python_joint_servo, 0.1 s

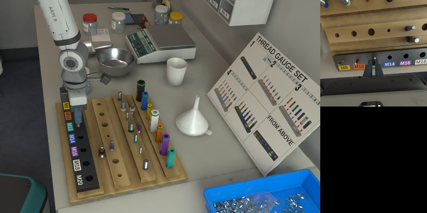R joints -3 37 128 0 16 -19, 463 19 67, -1 0 -100, 37 -93 0, 7. Torso joints 518. Base. Camera 694 -756 782, 2 77 -63, 99 6 10
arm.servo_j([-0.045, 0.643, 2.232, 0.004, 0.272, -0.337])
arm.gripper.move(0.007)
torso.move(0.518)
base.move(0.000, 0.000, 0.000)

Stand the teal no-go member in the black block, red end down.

arm.servo_j([-0.045, 0.659, 2.229, 0.004, 0.259, -0.337])
arm.gripper.move(0.000)
